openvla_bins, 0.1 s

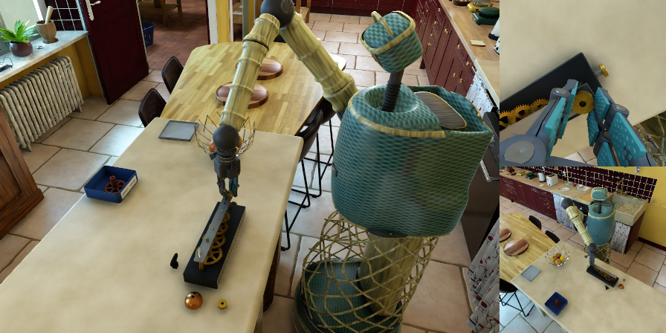R -79 90 1351, -1 79 61, 88 -28 37, 25. Base. Camera 1037, 0 -79 -61

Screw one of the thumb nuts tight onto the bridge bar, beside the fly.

128 128 129 129 129 129 34 128 128 128
